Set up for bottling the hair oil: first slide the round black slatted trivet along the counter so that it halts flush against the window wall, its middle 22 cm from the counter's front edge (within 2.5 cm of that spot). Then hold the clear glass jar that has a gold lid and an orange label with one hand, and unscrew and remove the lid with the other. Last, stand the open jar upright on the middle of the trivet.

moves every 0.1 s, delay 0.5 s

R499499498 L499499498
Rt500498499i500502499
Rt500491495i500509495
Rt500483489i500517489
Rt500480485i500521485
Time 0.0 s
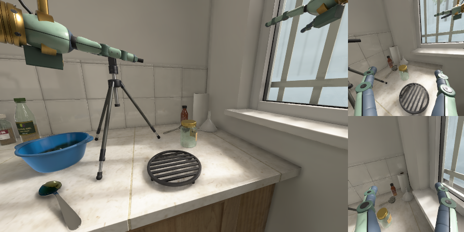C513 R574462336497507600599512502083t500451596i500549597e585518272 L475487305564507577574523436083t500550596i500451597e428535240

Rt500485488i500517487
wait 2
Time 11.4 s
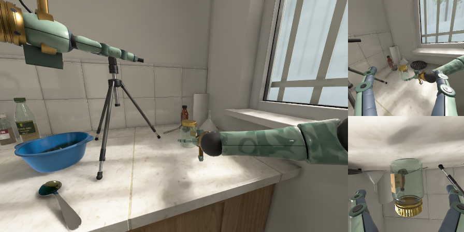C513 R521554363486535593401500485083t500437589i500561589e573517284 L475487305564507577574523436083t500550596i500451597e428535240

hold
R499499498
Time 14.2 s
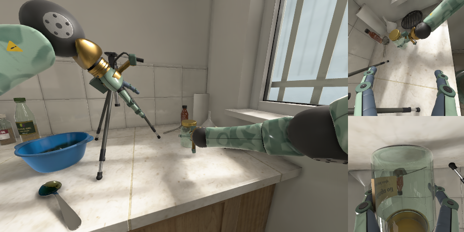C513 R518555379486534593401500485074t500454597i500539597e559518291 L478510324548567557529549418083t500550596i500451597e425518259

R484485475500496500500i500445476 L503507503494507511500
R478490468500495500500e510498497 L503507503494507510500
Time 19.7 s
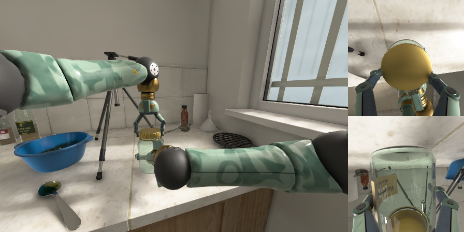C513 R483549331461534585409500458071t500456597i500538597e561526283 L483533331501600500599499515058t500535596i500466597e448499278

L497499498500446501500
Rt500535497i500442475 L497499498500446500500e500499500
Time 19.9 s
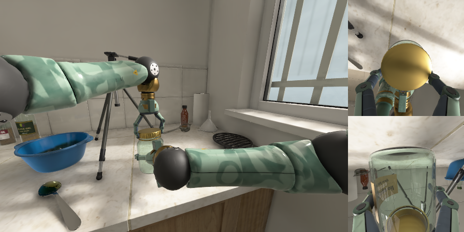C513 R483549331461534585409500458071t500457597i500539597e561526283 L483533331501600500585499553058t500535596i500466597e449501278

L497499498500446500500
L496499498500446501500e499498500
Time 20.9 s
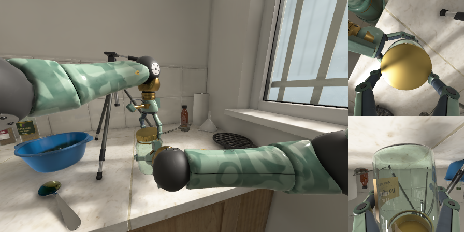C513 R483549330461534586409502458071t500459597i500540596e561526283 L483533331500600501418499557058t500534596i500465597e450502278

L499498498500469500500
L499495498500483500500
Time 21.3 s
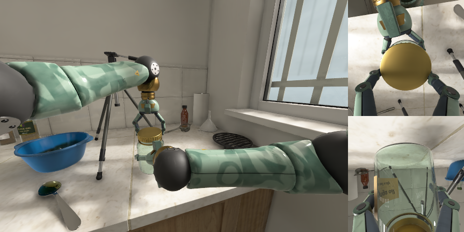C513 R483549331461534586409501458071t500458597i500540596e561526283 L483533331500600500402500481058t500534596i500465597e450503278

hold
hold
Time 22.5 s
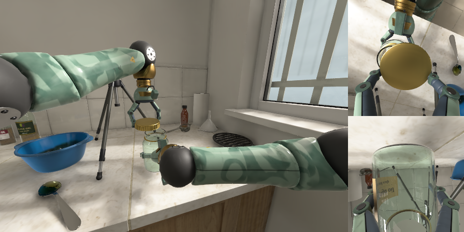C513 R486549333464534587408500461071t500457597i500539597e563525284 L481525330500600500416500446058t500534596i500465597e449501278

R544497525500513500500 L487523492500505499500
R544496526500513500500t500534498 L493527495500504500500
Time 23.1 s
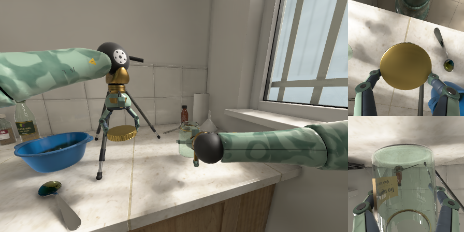C513 R517548350491534593400500490071t500457597i500539597e575517282 L466529322500600500410500456058t500534596i500465597e431502272

R542497524500512500500 L499529499500503500500
R540498524500510500500 L499529498501503500500
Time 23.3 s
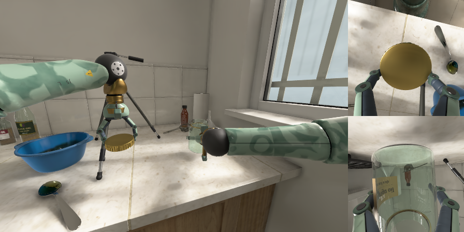C513 R527547356500535594400500500071t500457597i500539597e578516282 L465536321500600500409500459058t500534596i500465597e429504270

R536499522500508500500 L499528498
R533499520500506500500e493495509 L499525498500502500500
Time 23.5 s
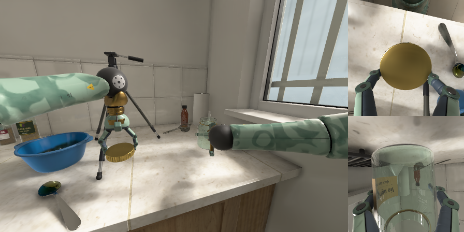C513 R537547362509534594400500510071t500457597i500539597e579514282 L465543321500600500408500461058t500534596i500465597e430507269

R529500519 L500519499
R526502518500501500500 L500513499
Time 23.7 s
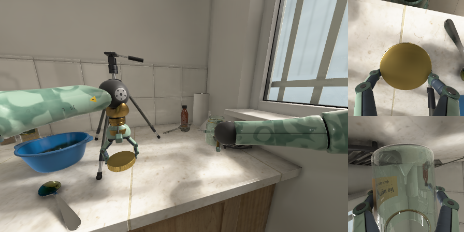C513 R544546366516534593402500517071t500457597i500539597e579513282 L465548321500600500407500463058t500534596i500465597e430510268

R522505515 L499508498
R517506511 L499504498
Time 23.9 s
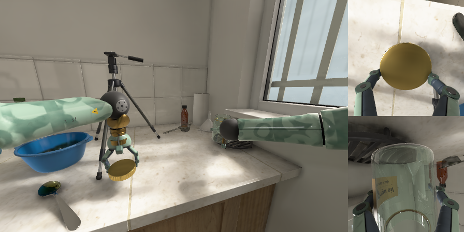C513 R556546373525534591404500526071t500457597i500539597e579512283 L465556321500600500406500465058t500534596i500465597e431512267

R509506505
R502504500
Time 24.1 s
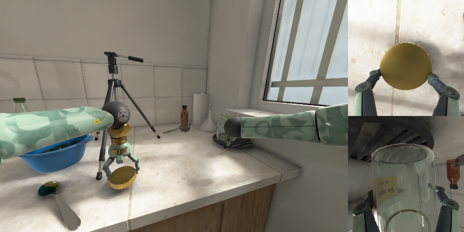C513 R563546378528534590405500530071t500457597i500539597e578511285 L465561321500600500406500467058t500534596i500465597e432514266

hold
hold
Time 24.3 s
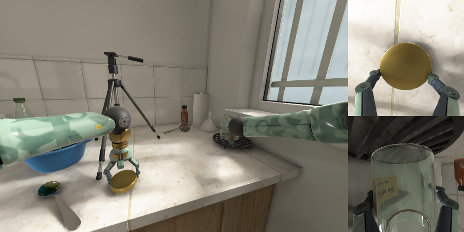C513 R569548382529534589405500530071t500457597i500539597e576511286 L465564321500600500406500467058t500534596i500465597e433515266

R500499498
hold
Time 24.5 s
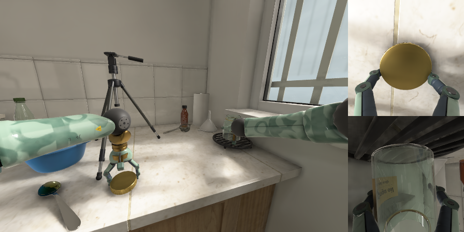C513 R572549384529534589405500530071t500457597i500539597e574511288 L465564321500600500406500467058t500534596i500465597e433516266

Rt500526501i500449485 Lt500470494i500541488
Rt500509502i500480501 Lt500489500i500515500
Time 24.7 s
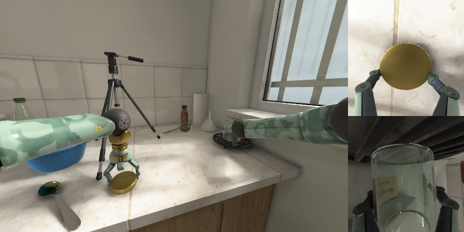C513 R572550385529534589405500530071t500457597i500539597e573512288 L465564321500600500406500467058t500534596i500465597e433516266

Rt500499500i500501500 Lt500501500i500499500
Rt500498500i500504500 Lt500503500i500497500
Rt500496500i500505500 L500500499t500505500i500496501
R499499499t500486494i500516495 Lt500514500i500487500
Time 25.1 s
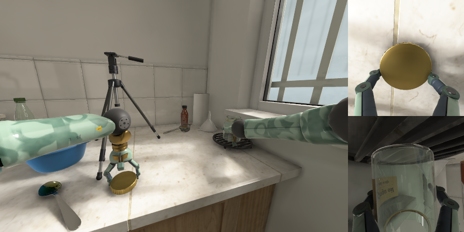C513 R572550385529534589405500530071t500457597i500539597e573512288 L465564321500600500406500467058t500534596i500465597e433516266

Rt500489495i500515495 Li500485499
Rt500494497i500510496 Li500486497
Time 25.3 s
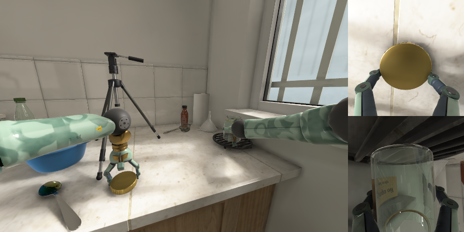C513 R572550385529534589405500530072t500455596i500539597e573512288 L465564321500600500406500467059t500534596i500465597e434516266

Ri500503499 Li500493497
Li500501500
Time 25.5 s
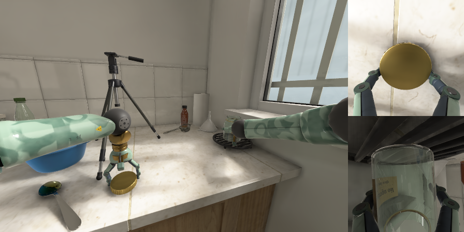C513 R572551384529534589405500530077t500454596i500542597e573512288 L465565321500600500406500467063t500536596i500463597e434516266

Rt500501500 Li500504501
Lt500499500i500504501
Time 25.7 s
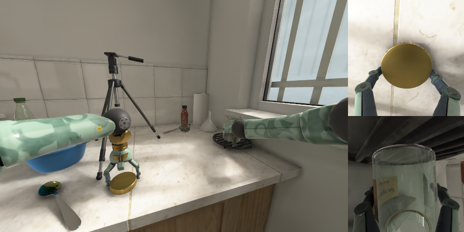C513 R572551385529534589405500530083t500449595i500547596e573512288 L465564322500600500406500467072t500542597i500459598e433516266

hold
Li500501500
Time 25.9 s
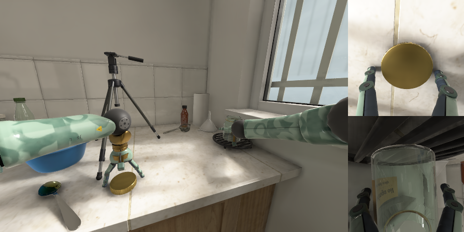C513 R572551385529534589405500530083t500442592i500556593e572512288 L465565321500600500406500467083t500550596i500448596e434516266

R499498497 L499498498
R498498493 L499493498
R496497487 L499485498e499499501
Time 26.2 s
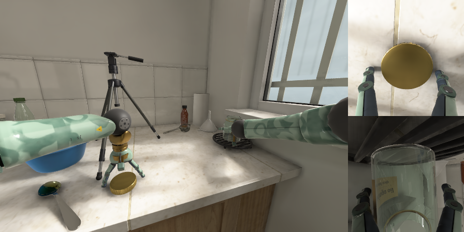C513 R572551385529534589405500530083t500443592i500557593e573512288 L465565321500600500406500467083t500550596i500449596e434516266

R493495478 L499474497502501500500
R491494471 L497465495504502499500
R487492467 L493460491508503498500
R484490466 L491459487512504498500
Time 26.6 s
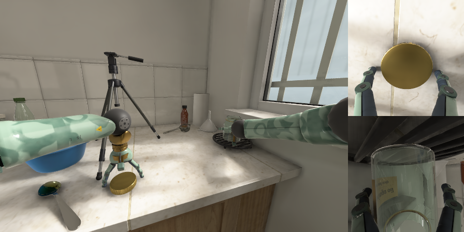C513 R572551384529534589405500530083t500444592i500557593e573512288 L465565321500600500406500467083t500549596i500451597e433516266

R481488466 L489462485513505498500
R479487469 L490468486513505497500
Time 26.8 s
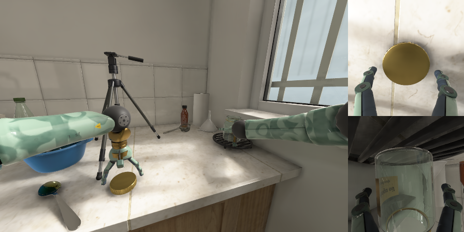C513 R572550383529534589405500530083t500444592i500557593e575512286 L465563321500600500406500467083t500549596i500451597e433515266

R483489477 L492478490510504498500
R489492486 L495486493506503499500
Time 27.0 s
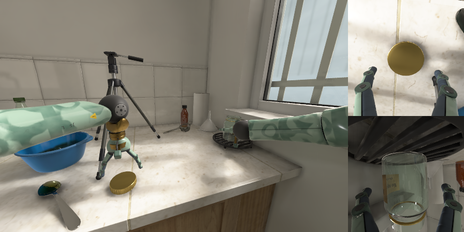C513 R570549376529534589405500530083t500444592i500557593e580511283 L464554321500600503405501468083t500549596i500451597e430514265

R495496493 L497493496503501499500
R498498497 L499498498
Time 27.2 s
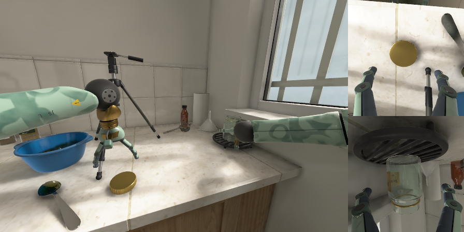C513 R566547369529534589405500530083t500444592i500557593e585510280 L462545318502599512404506471083t500549596i500451597e424512263

hold
hold
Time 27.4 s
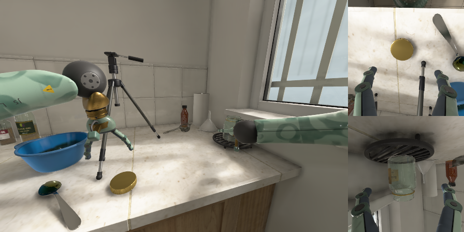C513 R562545363529534589405500530083t500444592i500557593e587509278 L460538316505598521404510476083t500549596i500451597e418510259

hold
hold
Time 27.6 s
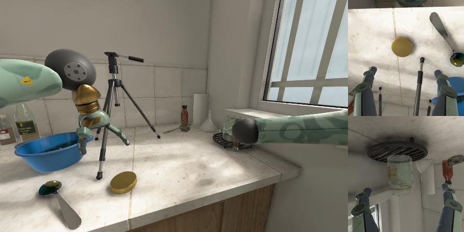C513 R559543360529534589405500530083t500444592i500557593e588508277 L459535315506596526403512479083t500549596i500451597e416510258

R499499499
hold
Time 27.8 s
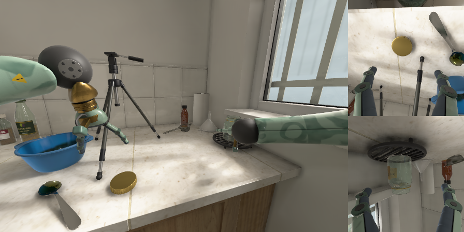C513 R559543359529534589405500530083t500444592i500557593e588508277 L459534314507596527403513479083t500549596i500451597e415510257

R499499499
hold
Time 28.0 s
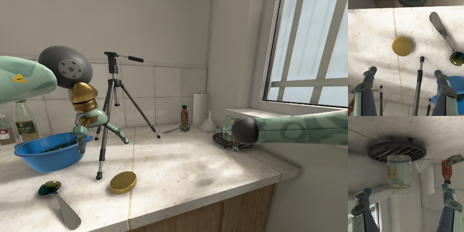C513 R559543359529534589405500530083t500444592i500557593e588508277 L459535314507596527403513479083t500549596i500451597e415510257

hold
hold
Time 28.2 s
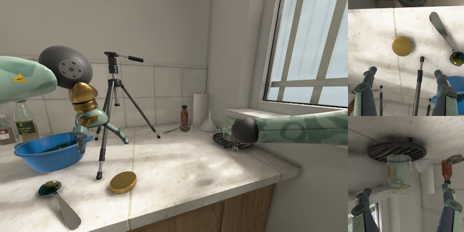C513 R559543359529534589405500530083t500444592i500557593e588508277 L459535314507596527403513479083t500549596i500451597e415510257

hold
hold
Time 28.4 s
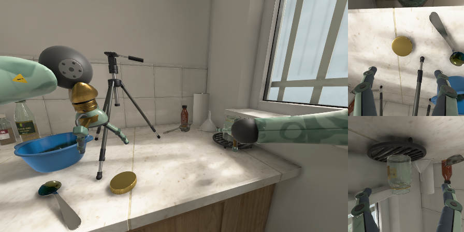C513 R559543359529534589405500530083t500444592i500557593e588508277 L459535314507596527403513479083t500549596i500451597e415510257

done
